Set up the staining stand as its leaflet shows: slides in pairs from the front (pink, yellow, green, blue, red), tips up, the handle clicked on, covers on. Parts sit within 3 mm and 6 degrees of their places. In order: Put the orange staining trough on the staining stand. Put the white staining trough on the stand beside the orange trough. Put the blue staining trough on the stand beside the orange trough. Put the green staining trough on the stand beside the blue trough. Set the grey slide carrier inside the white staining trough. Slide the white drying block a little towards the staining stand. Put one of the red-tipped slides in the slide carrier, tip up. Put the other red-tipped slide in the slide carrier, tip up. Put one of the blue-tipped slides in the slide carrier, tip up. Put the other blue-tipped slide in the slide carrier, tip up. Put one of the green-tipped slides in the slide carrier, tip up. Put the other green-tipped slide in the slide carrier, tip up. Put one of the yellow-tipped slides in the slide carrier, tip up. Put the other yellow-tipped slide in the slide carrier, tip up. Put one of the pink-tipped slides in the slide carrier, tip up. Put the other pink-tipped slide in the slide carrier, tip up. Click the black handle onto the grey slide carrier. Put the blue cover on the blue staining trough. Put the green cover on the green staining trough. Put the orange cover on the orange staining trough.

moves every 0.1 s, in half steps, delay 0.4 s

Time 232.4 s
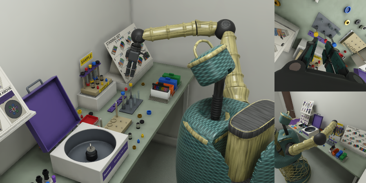C531 R478727684475597494490491401025e614663681

R407486442501482516500
R409494440501480516500
R410502436501480518500e434518496
R416510437499482516500e435526498
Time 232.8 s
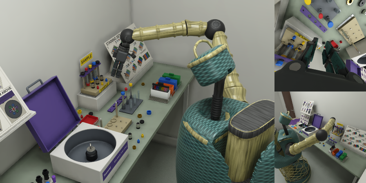C531 R457722671465593490505491401025e599662680

R424514441495480513500e437532500
R429518442494480511500e437536500
R435524445494480509500e439540501
R439530444495480507500e439544501
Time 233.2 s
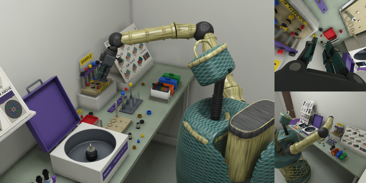C531 R437721657457589485520493402028e584665678

R442534442495480507500e439546499
R443538445494480509503e442548497
R448542443494482509503e443550498
R451546444493482507500
